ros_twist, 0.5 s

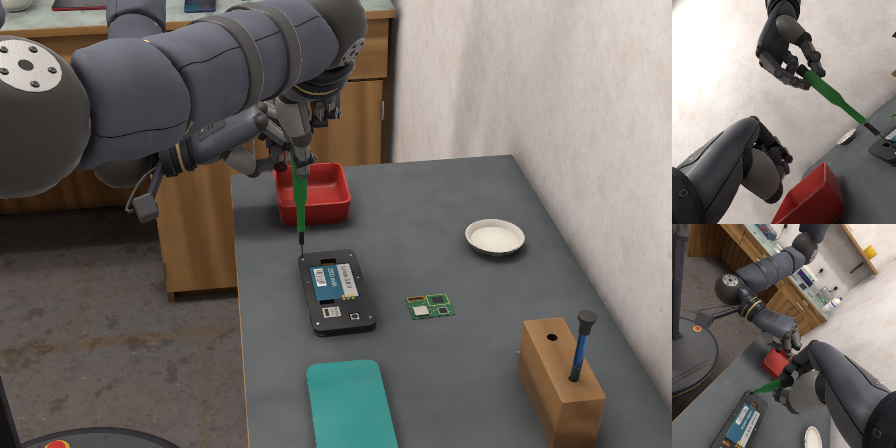R 411 -52 1024, 6 6 -100, -33 94 4, 3, tips 15 34 124, 16 59 125, 6 45 63, -10 43 56, -22 42 50. L 405 64 962, 84 25 -49, -51 3 -86, 0, tips 21 -44 80, 18 -48 125, 6 -43 74, -10 -40 67, -22 -39 60. Base. Camera 509 -868 1489, -6 83 -56, 100 7 -1

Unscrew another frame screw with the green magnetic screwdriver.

right_twist: {linear: {x: -0.001, y: 0.001, z: -0.001}, angular: {x: -0.01, y: 0.01, z: -1.85}}
right_gripper: {position: 0.000}
right_thumb: {thumb_x: 0.000, thumb_y: 0.000, thumb_z: 0.000}
right_index: {index_x: 0.000, index_y: 0.000, index_z: 0.000}
right_middle: {middle_x: 0.000, middle_y: 0.000, middle_z: 0.000}
right_ring: {ring_x: 0.000, ring_y: 0.000, ring_z: 0.000}
right_little: {little_x: 0.000, little_y: 0.000, little_z: 0.000}
left_twist: {linear: {x: 0.000, y: 0.000, z: 0.000}, angular: {x: 0.00, y: 0.00, z: 0.00}}
left_gripper: {position: 0.000}
left_thumb: {thumb_x: 0.000, thumb_y: 0.000, thumb_z: 0.000}
left_index: {index_x: 0.000, index_y: 0.000, index_z: 0.000}
left_middle: {middle_x: 0.000, middle_y: 0.000, middle_z: 0.000}
left_ring: {ring_x: 0.000, ring_y: 0.000, ring_z: 0.000}
left_little: {little_x: 0.000, little_y: 0.000, little_z: 0.000}
cmd_vel: {linear: {x: 0.000, y: 0.000}, angular: {z: 0.000}}
